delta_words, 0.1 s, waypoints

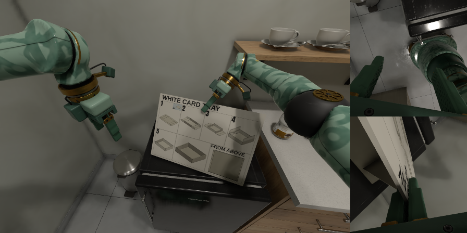R 121 333 442, -60 77 -24, -31 -50 -81, 3. L -188 273 262, 7 100 4, 84 -3 -54, 69. Base. Head 6 40. Camera 624, 0 65 76, 100 0 0

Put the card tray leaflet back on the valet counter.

R left 1 up 8 near 1 tipaway 0 close 2 L right 0 tipaway 0 B500500500 E498500
